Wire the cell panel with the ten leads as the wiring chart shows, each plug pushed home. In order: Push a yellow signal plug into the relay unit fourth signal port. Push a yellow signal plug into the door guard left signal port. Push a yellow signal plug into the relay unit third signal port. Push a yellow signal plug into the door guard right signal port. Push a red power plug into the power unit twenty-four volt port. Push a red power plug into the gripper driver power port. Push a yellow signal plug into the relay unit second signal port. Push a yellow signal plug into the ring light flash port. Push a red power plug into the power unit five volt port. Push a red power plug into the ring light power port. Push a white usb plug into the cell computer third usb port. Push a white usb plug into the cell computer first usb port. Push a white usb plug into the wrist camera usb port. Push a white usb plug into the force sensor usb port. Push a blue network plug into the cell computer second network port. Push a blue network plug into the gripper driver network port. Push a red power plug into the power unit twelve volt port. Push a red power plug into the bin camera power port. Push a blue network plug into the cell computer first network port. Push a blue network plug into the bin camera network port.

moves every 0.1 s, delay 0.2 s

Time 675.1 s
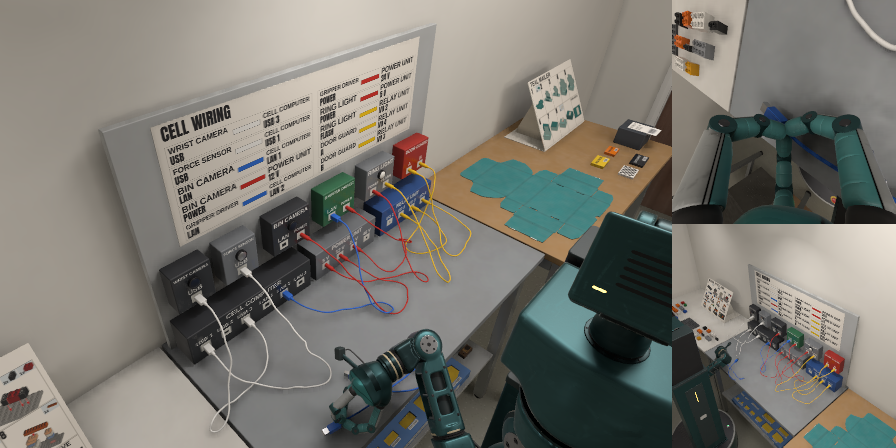C538 R503738382444577468566564538001t500494634i509505636m491505636e564736351

Ri486492489m513492489
Rt500507495i486492488m514492488
R500499501i485491487m515492488
R500494504500502500500
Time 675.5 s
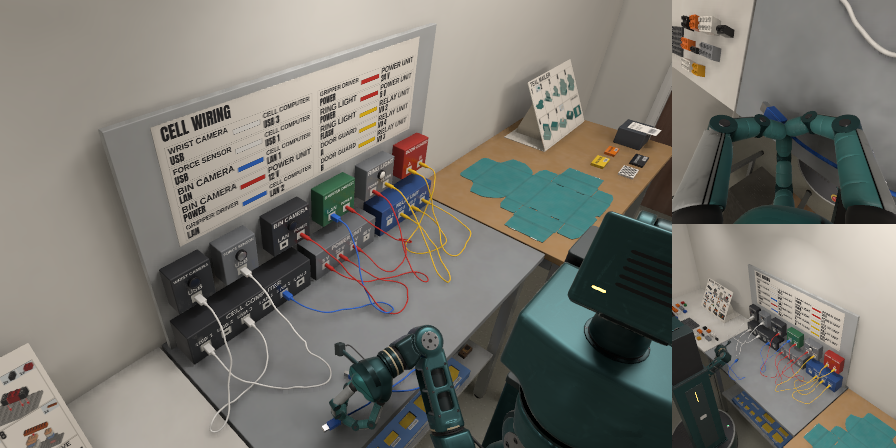C538 R503736382444577468566564538001t500494634i509505637m491505636e564736352

R501486509500504500500t500508494i484491486m516491486
R502475517500508500500t500509494i483490485
R502466526500513501500m517490485
R502466537499519501500
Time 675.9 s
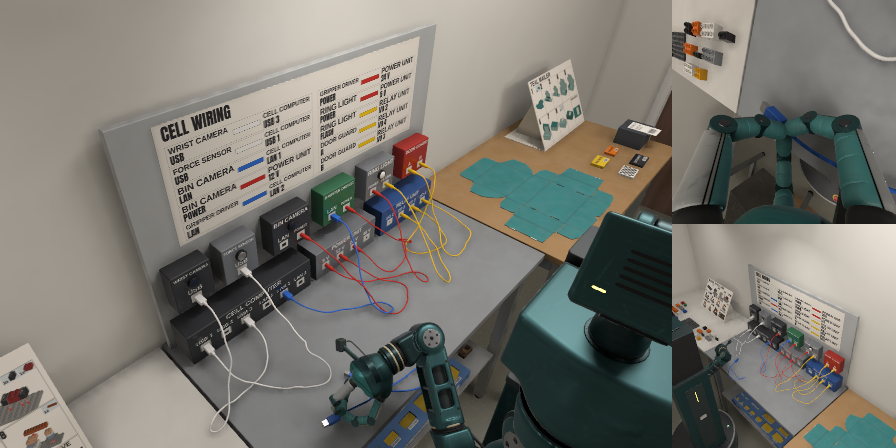C538 R503733384443576470568564536001t500494634i509505637m491505636e564735354

R501470545499523501500
R499481551500525501500
R497493555501527501500
R495503556501529501500t500509493i482490484
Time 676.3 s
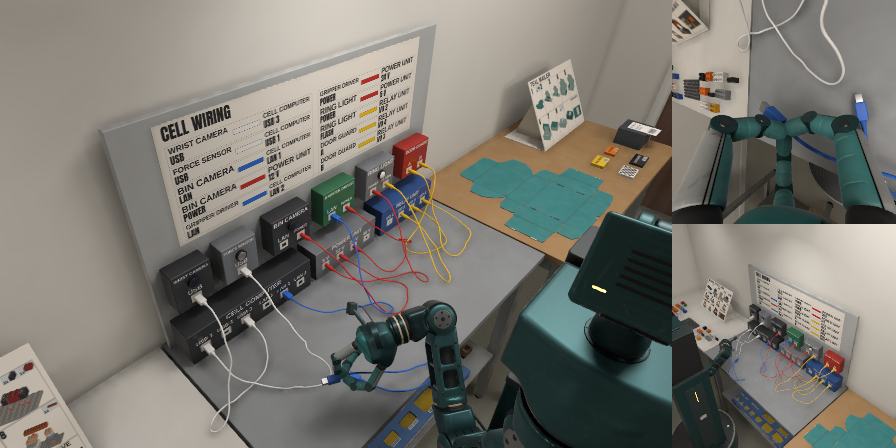C538 R504719400436576485574565516000t500494634i509505637m491505637e564731364

R492509555501530502500
R484515552501530502500
R475519547501529501500
R466523540502528500500
